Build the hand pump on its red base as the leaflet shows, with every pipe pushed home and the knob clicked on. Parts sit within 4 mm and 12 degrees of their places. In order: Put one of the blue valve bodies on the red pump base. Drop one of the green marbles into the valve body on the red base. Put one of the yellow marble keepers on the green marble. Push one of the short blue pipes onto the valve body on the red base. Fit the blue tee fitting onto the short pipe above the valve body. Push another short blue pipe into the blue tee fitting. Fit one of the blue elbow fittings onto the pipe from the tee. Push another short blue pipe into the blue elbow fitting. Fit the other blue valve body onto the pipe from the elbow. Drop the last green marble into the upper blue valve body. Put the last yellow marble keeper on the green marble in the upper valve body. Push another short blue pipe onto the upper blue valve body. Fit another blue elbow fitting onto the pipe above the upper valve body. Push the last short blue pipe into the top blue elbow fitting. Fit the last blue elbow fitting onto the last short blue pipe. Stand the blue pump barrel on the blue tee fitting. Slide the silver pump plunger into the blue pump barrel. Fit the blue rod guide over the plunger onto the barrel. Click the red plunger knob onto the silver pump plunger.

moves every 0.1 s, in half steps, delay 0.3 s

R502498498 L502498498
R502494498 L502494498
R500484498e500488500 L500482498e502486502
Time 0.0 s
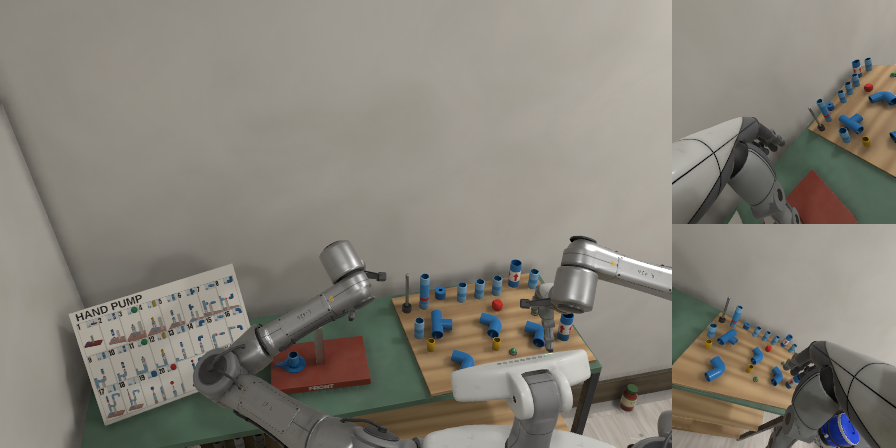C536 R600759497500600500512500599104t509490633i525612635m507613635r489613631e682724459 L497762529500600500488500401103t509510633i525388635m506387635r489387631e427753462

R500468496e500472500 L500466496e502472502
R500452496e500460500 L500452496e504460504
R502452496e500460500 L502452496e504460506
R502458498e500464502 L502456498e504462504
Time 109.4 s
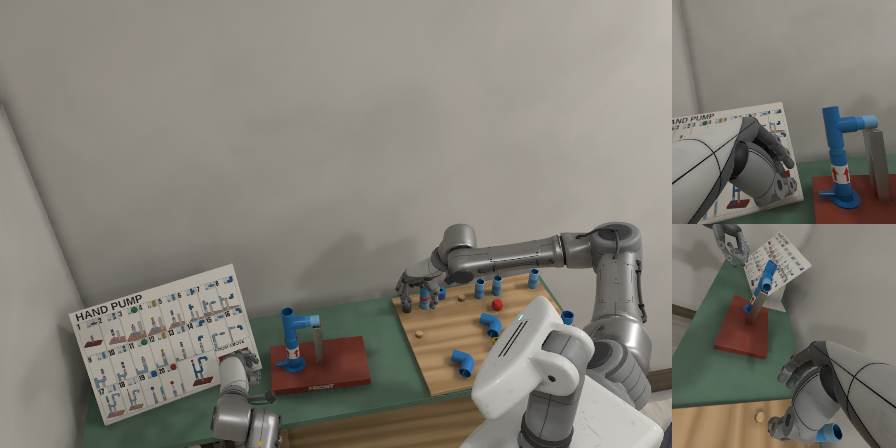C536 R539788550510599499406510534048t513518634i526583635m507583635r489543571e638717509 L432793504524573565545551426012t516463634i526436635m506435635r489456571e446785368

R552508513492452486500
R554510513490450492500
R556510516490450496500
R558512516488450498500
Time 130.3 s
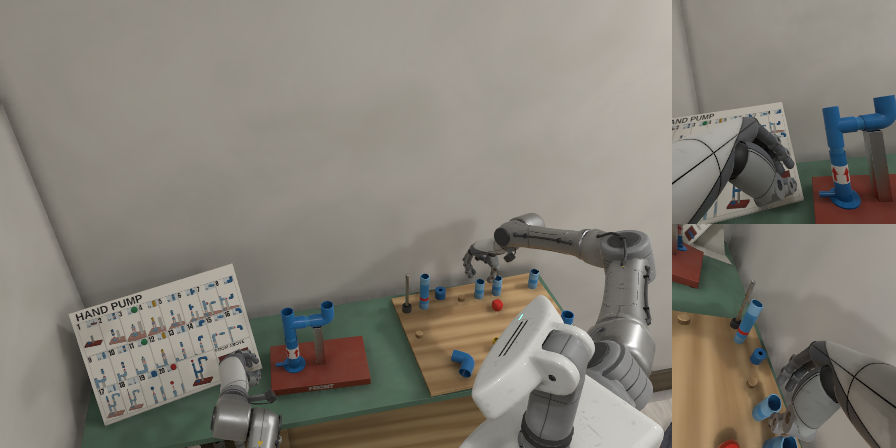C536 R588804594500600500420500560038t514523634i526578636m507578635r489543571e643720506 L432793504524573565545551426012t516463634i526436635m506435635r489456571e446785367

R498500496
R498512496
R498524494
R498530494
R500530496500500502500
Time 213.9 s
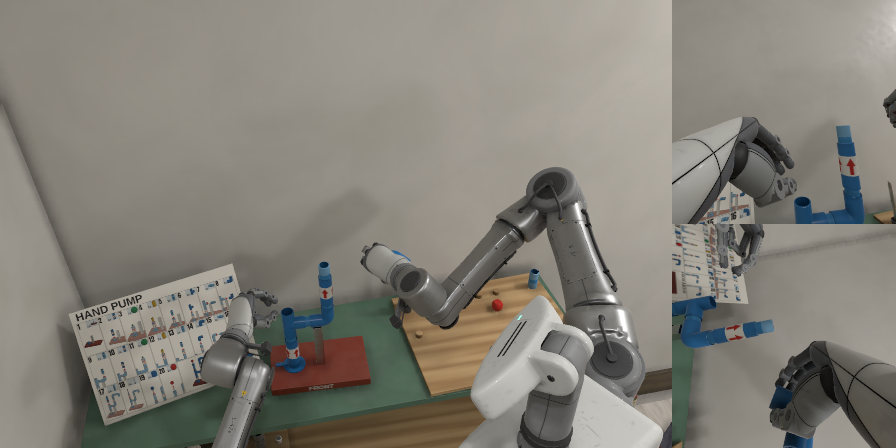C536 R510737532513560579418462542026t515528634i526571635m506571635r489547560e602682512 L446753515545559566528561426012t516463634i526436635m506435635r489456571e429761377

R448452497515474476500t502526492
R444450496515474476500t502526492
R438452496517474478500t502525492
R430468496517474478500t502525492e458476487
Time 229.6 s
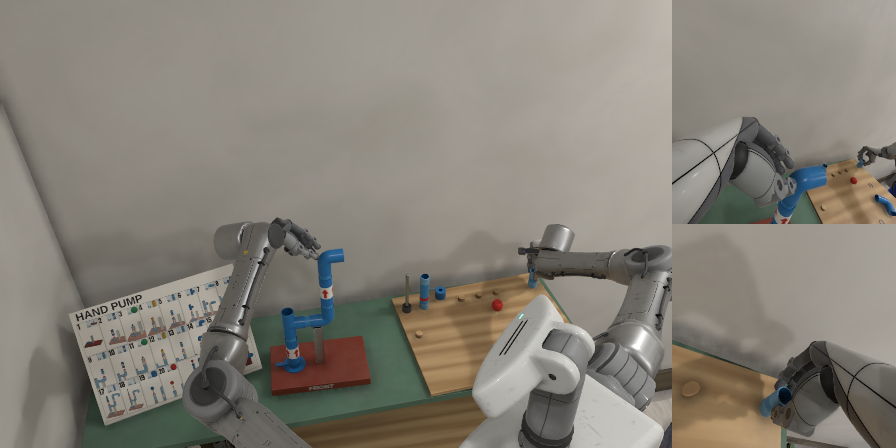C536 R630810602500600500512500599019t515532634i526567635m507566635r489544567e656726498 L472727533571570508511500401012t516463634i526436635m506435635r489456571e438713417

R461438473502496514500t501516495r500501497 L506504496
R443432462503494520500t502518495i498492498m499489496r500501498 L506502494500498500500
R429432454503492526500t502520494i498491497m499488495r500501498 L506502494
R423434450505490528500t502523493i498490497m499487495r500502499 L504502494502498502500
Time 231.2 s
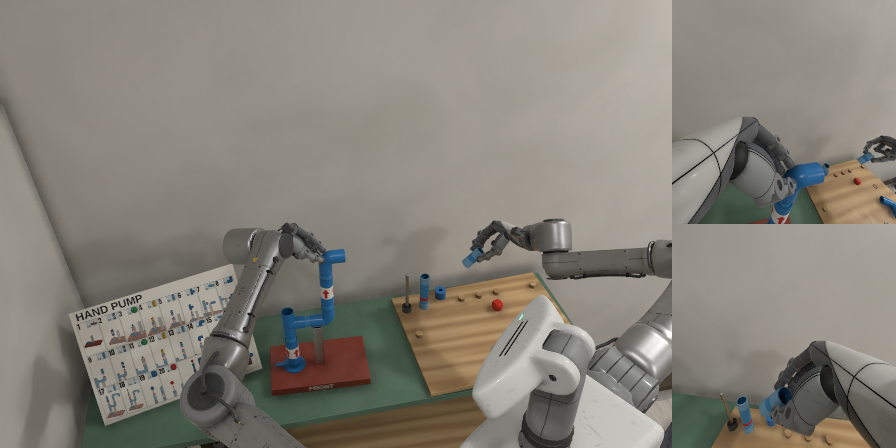C536 R575764572432574504492487599018t516532634i526567635m506566636r489547560e674713484 L475730533569572510514501401012t516463634i526436635m506435635r489456571e437714415

R417456452509486540500t502522493e474614501
R413458452509486538500t502522493e460618503
R411458452507488538500t502522493e444624504
R409456451507488538500t501522493e430624504
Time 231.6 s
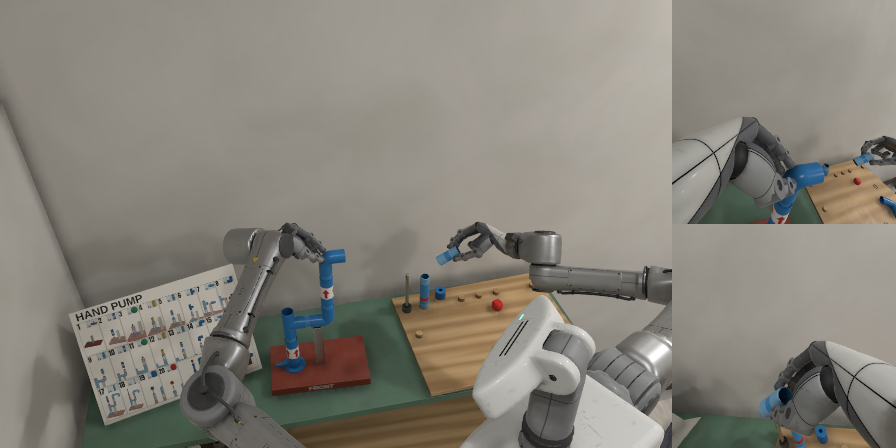C536 R558755562415552501488480597018t516532634i526567635m506566636r489547560e673735482 L476730533569572510514501401012t516463634i526436635m506435635r489456571e437714415

R409458451507490534500t501522493e418616506
R407458451505490532500t501522493
R407458453505490530500t501518495i499492498m500488495
R405460453505490530500t501516495i499493498m500489495
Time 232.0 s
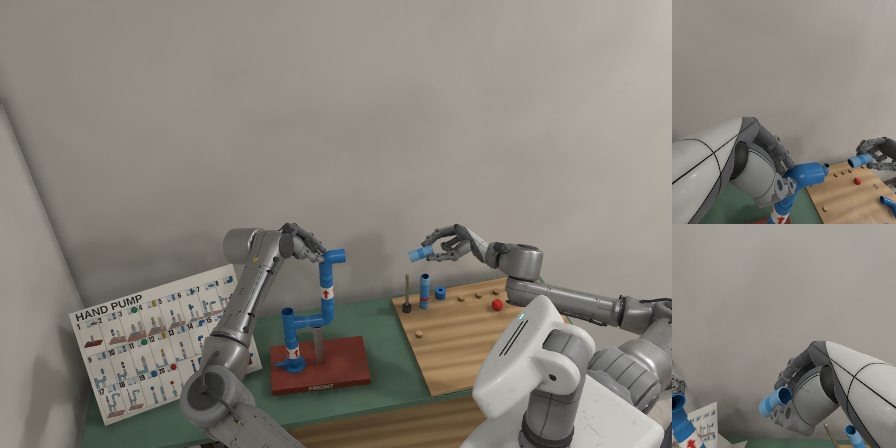C536 R541746553405531495486472595018t516532634i526567635m506566636r489547560e664754483 L475730533569572510514501401012t516463634i526436635m506435635r489456571e437714415

R409466457505492526500t501519494i498492497m500488494
R419472464503494520500t501517495i498493498m500489495
R435480474504496514500t501516496m500490496
R454488483t501516496
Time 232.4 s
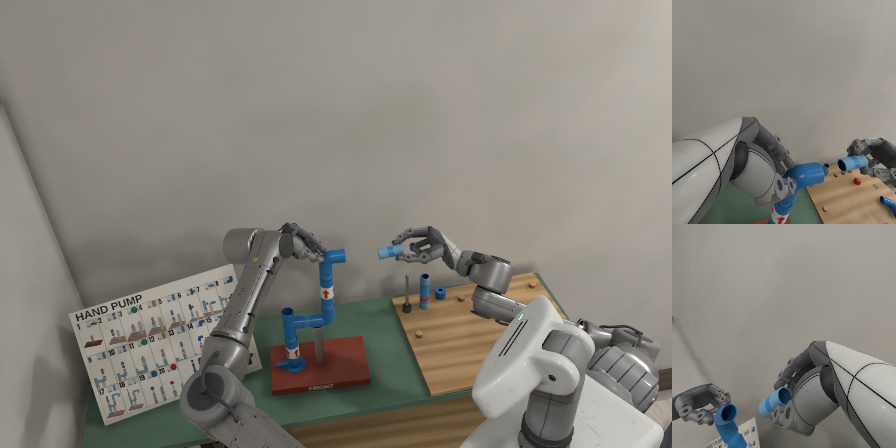C536 R522737543401510489486466593018t515531634i526567635m506566636r489547560e644774483 L475730533569572510514501401012t516463634i526436635m506435635r489456571e437714415

R474494491t501516496
R488496494500500502500t501516495i499494498
Rt501517495
Rt501517495
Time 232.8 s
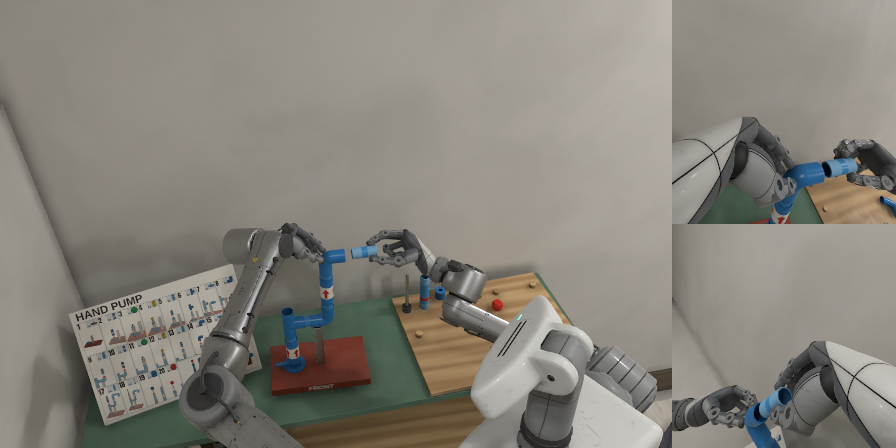C536 R507733538401500486487462592019t515531634i525567635m507566635r489547560e627784482 L475730533569572510514501401012t516463634i526436635m506435635r489456571e437714415

R500498498t500516495
Rt500516495
Rt500516495
Rt500516495
Rt500516495
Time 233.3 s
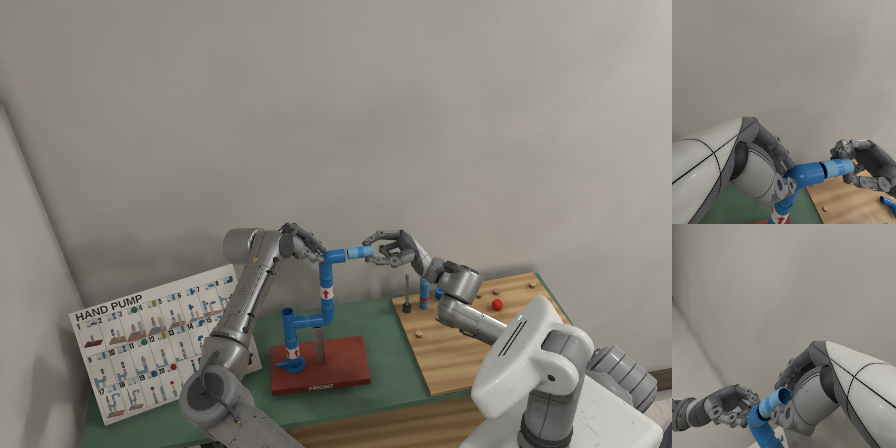C536 R506732538401499486488462592019t515531634i525567635m507566636r489547560e625785482 L475730533569572510514501401012t516463634i526436635m506435635r489456571e437714415

Rt500516496
R498500496t500516496
R496502494t500516496
R492502494t500516495
R486498494t500516495
R484498494t500516495
R486498494t500516495
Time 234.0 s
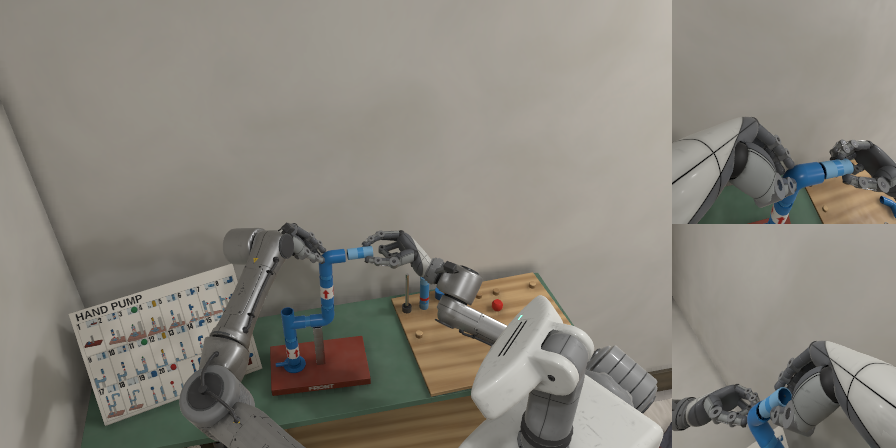C536 R505733538401499486488462592019t515531634i525567635m507566636r489547560e624785482 L475730533569572510514501401012t516463634i526436635m506435635r489456571e437714415

R490498496t500516496m500490495
R494496496t500516496
R496498496t500516496
Rt500517496
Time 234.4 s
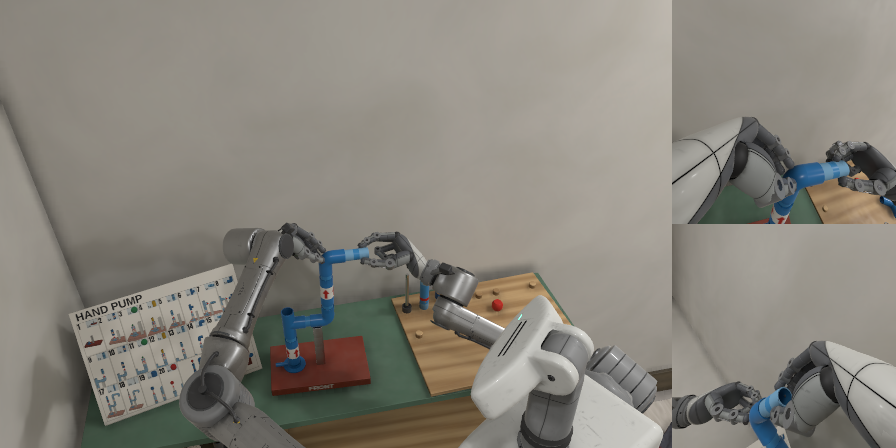C536 R502733537401499486488462592019t515531634i525567635m507566636r489547560e621786482 L475730533569572510514501401012t516464634i526436635m506435635r489456571e437714415

Rt500517495
Rt501518495
Rt501518494m499489495
R496496496500502500500t501519494
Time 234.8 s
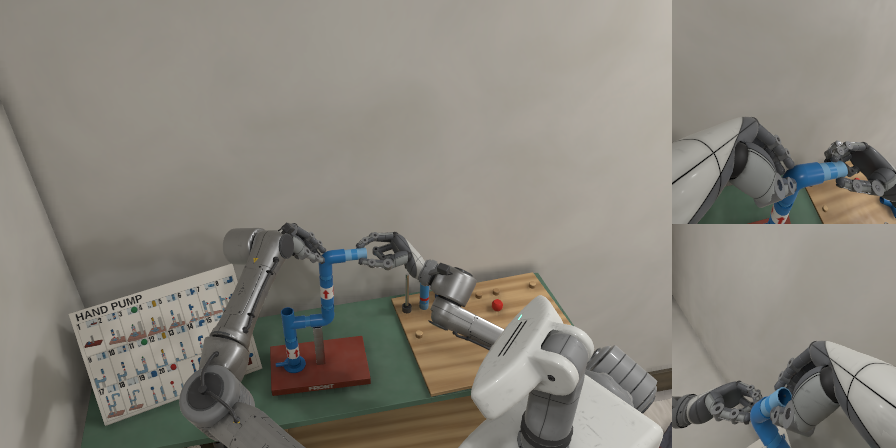C536 R502733537401499486488462592019t515531634i525566635m507565635r489547560e621786482 L475730533569572510514501401012t516464634i526436635m506435635r489456571e437714415

R490494494t501519494i499493498 L502498496
R484494492500504498500t501519495
R482494490502506496500t501519495 L502498496
R482494490t501520494m499488495
R482494492t501522493i499492497m499487494 L504498496
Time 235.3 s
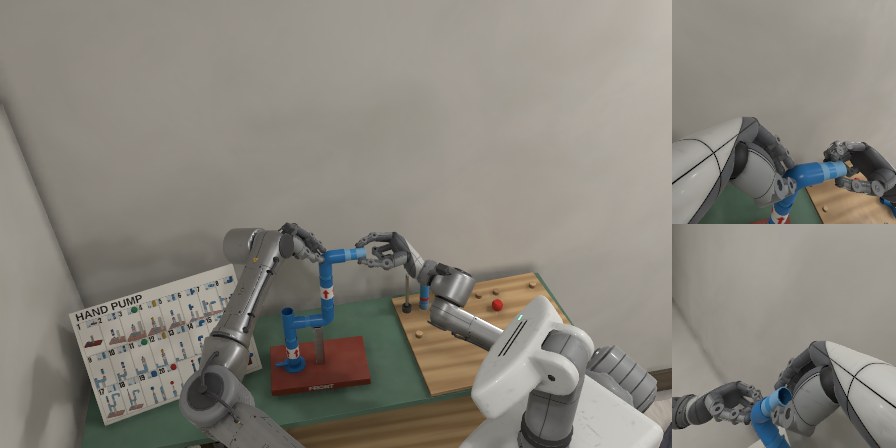C536 R501733537401499487488462592019t515531634i525567635m507565635r489547560e619787481 L476730533569572510514501401012t516464634i526436635m506435635r489456571e437714415

R484496494500500500500t501523493i499491497 L506498498
R484496494t501523493 L508500498
R488496496t501523493 Lm501501500
Rt501523493
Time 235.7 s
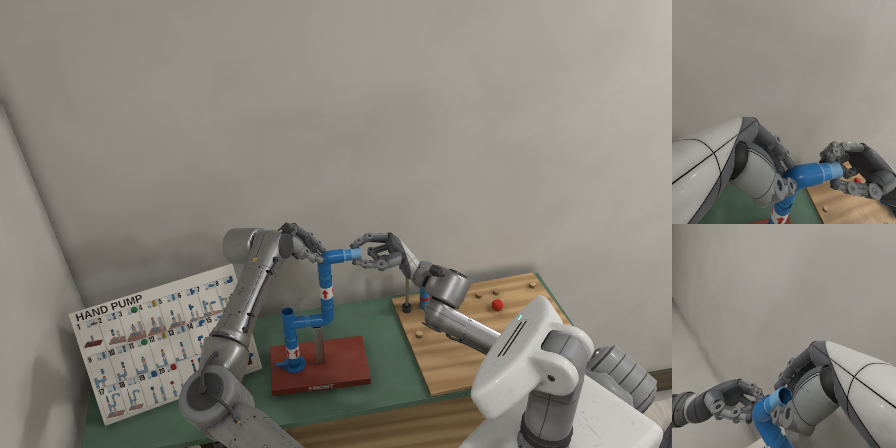C536 R498732536401501490490462592018t515531634i525566635m506565635r489547560e616788481 L475729533569572510514501401012t516464634i526436635m506435635r489456571e437714415

R492498496t501522493 Lt500498500
Rt501522493i498492498 L506502498500500500500m500502500
Rt501523493
Rt501523493 Lt500497500m500503499
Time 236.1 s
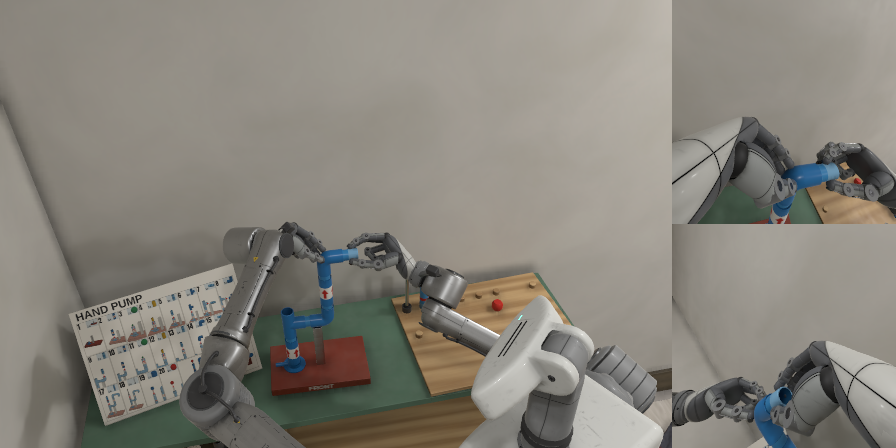C536 R496732535401501490490462592018t515531634i526566635m506565635r489547560e614788481 L475729533569572510514501401014t516465634i526436635m507434636r489456571e437714416

Rt501523493
R498498496t501523493 Lm499503499
R506498496t501523493 L504502496
R508498496500502500500t500512497i499496499m500493497 L502502496t501496499
Rt500500499i500499500m500499500
Rt500499500i500501500m500501500 L500502496m500503499
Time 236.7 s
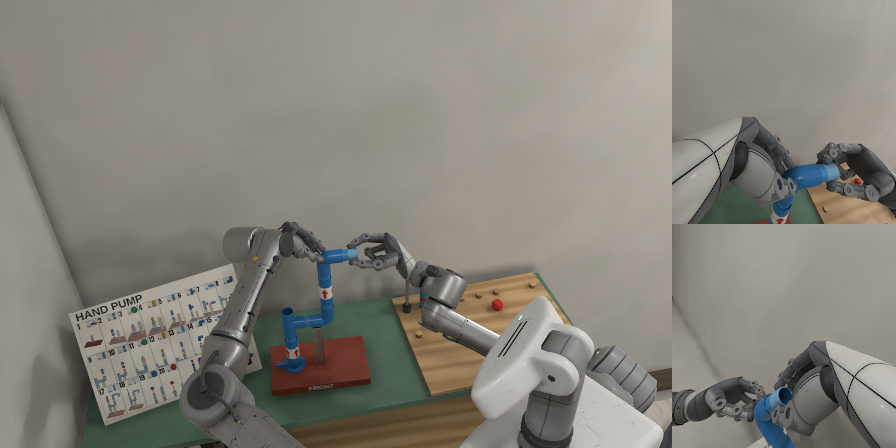C536 R497732535401501490490462592018t515531634i526566635m506565635r489547560e615788481 L475729533569572510514501401013t516465635i526436635m507435636r489456571e437714416

hold
R500496496t500501500i500502500m500501500
Rt500500499m500501500 Lm500503498
Rt499496500i500505500m500505500
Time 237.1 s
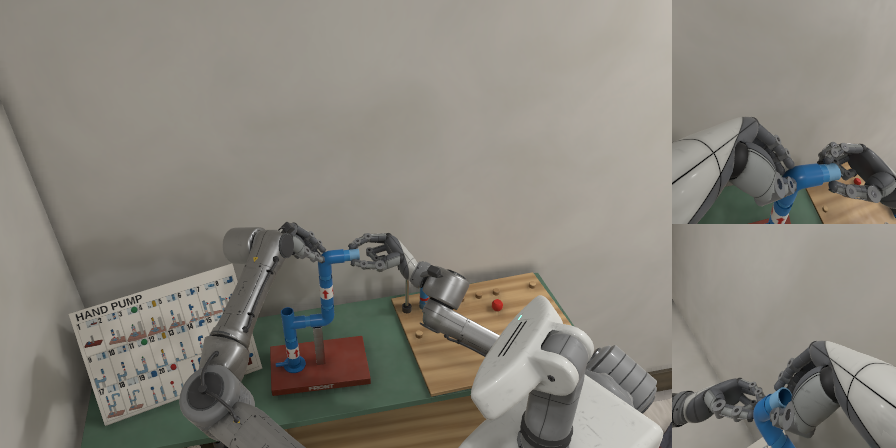C536 R497732535400501491491462592022t515529634i526567635m506567635r489547560e615788481 L475729533569572510514501401011t516463634i526436635m506435636r489456571e437714416

Rt499495500i500506500m500509500r500498505
Ri500506500m500509499 Lt500500499m500499501
Rt500499500m500504500r500499506 Lt500501500m500498501
Rt500502500r500499506 Lt500502500m500497501
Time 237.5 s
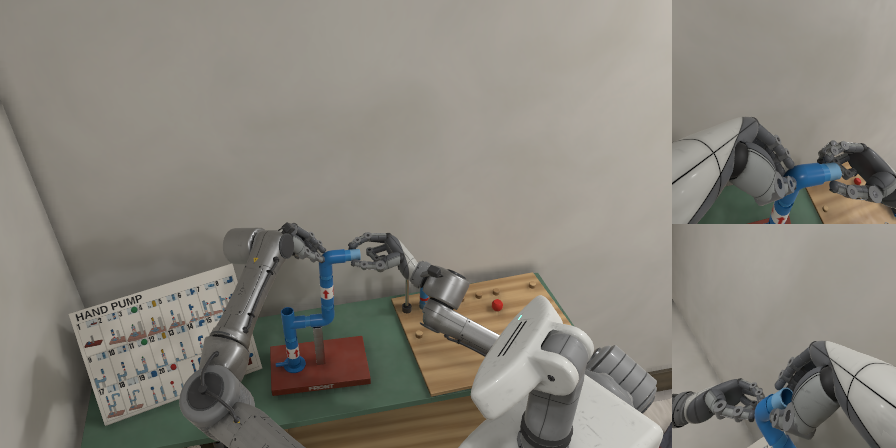C536 R497732535400501491491462592030t515526634i526572635m506572635r489546561e615788481 L475730533569572510514501401008t517461634i526436635m506438634r489456571e437714416

Rr500499505
R510498498t500497500i500504500m500503500r500498504 Lt500502501
R526498499t499493500i500508500m500507500r500499502
R544500501502502494500t499493500e552480507
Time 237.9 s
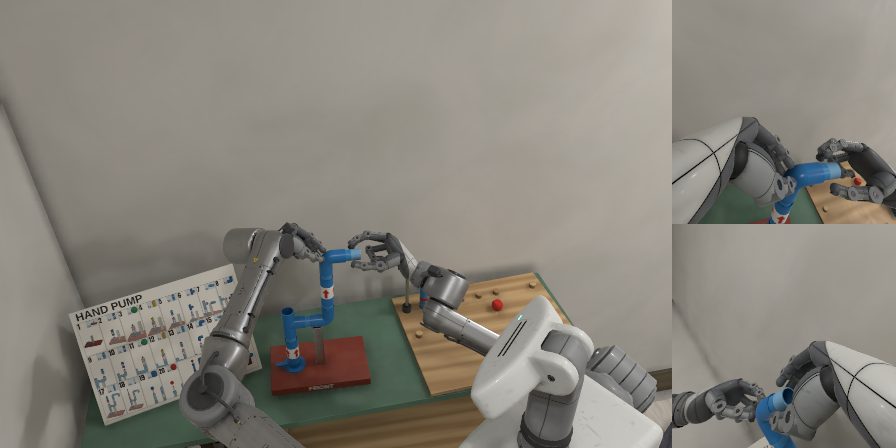C536 R497732535400501491491462592034t514525634i526575635m506576635r489545568e615788481 L476730533569572510514501401010t516462634i526436635m506436635r489456571e437714416

R558502502504506486500
R568510504509512474500
R578520504513516460500
R580524506515516450500
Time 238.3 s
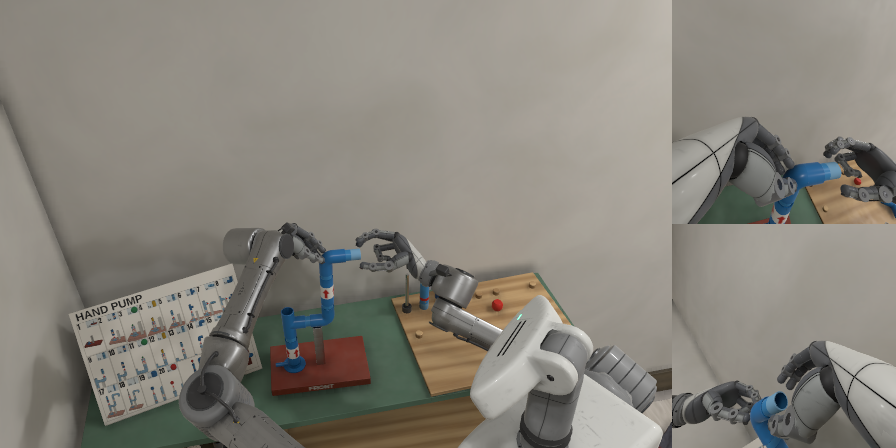C536 R506733536400506493491461592047t513519634i526583636m506583635r489543571e625785482 L475730533569572510514501401012t516464635i526436635m507435635r489456571e437714415

R574526506515514446500
R566526506514512444500e597366533
R562526504514508444500e583352530
R558524506512504442500e567346526
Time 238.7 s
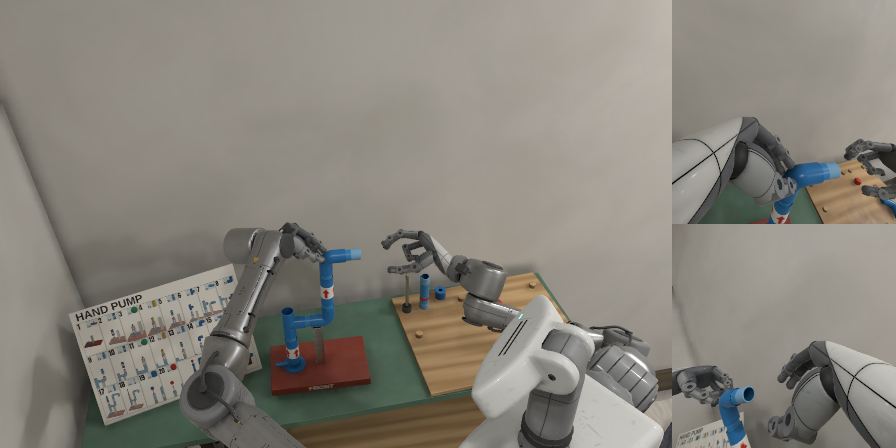C536 R520738538406533505489456589048t513519634i526583636m506583635r489543571e643773485 L476730533569572510514501401012t516464635i526436635m507435635r489456571e437714415

R554524505512498442500e545346521
R550524505510494442500
R550524505508492442500
R550524507506488442500
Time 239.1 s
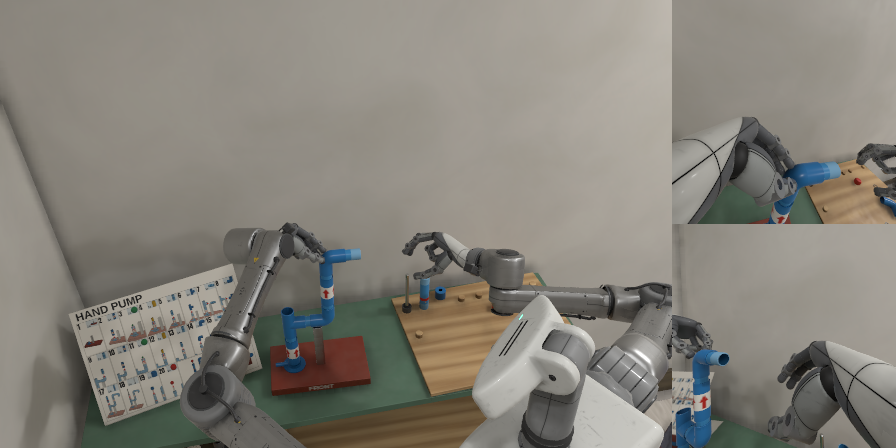C536 R535747541430570515473455585048t513519634i526583636m506583635r489543571e663737491 L476730533569572510514501401012t516464635i526436635m507435635r489456571e437714415

R550526507504484442500
R548526507502480444500
R546526507499476446500
R546528507497472450500
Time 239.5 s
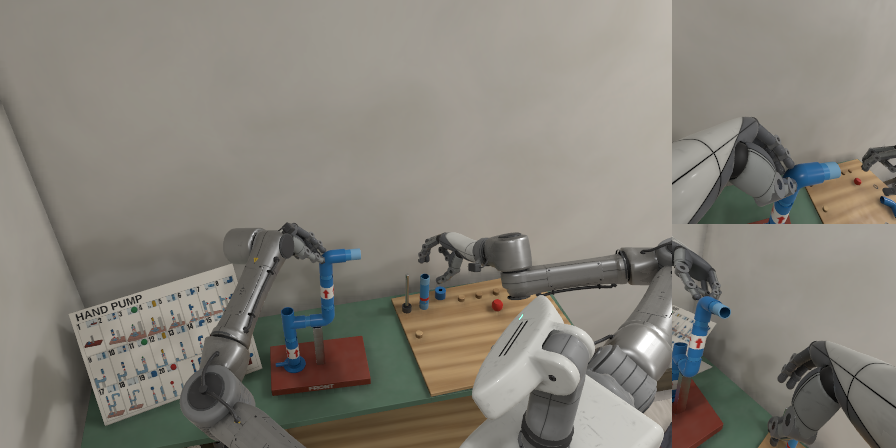C536 R547754543462592514449467579048t513519634i526583636m506583635r489543571e665711492 L476730533569572510514501401012t516464635i526436635m506435635r489456571e437714415

R546530505495468452500
R546530507493466454500
R546532505491462456500
R546534507489458460500
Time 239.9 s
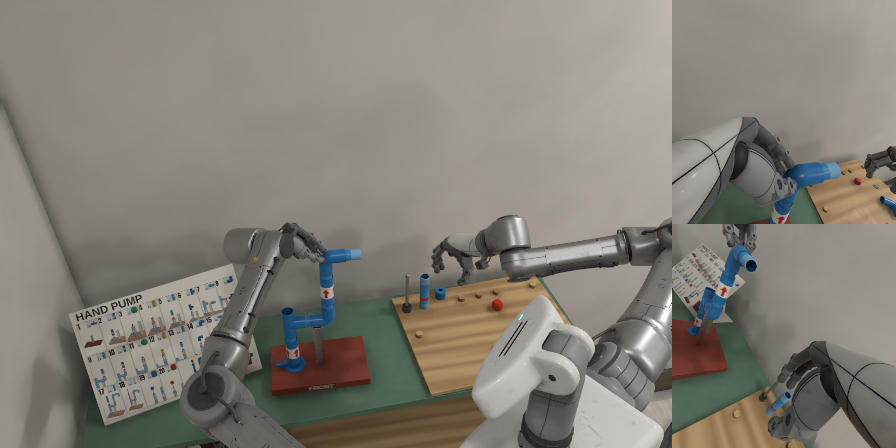C536 R557760545492599510429487569048t513519634i526583636m506583635r489543571e664703493 L476730533569572510514501401012t516464635i526436635m507435635r489456571e437714415

R548532507487454466500
R550534507487452470500
R550534505485450474500
R550536505483450480500
